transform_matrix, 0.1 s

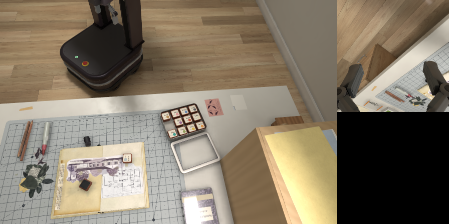R 314 592 1022, 0 0 -100, 0 100 0, 70. Camera 686 1113 1518, -40 -24 -88, -62 78 6
matrix: -1.000 0.000 0.000 0.314 0.000 1.000 0.000 0.592 0.000 0.000 -1.000 1.022; gripper: 0.070

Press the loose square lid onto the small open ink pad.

stay
